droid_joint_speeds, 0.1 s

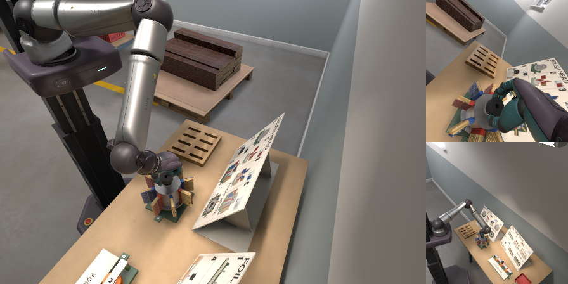R joints -28 83 -50 91 -84 -85 19, 486 49 999, 0 0 -100, -13 99 0, 36, tips 15 20 124, 24 71 125, 7 72 125, -10 40 62, -21 39 56. Torso joints 968. Base. Camera 895 -205 1625, -46 54 -71, 74 67 3

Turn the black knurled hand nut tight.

[-0.19, -0.27, 0.28, 0.76, 1.17, 0.82, 0.75, 0.78, 0.000, 0.000, 0.000, 0.000, 0.000, 0.000, 0.000, 0.000, 0.000, 0.001, -0.001, -0.014, 0.000, 0.000, 0.000, 0.004, 0.000, 0.000, 0.00]
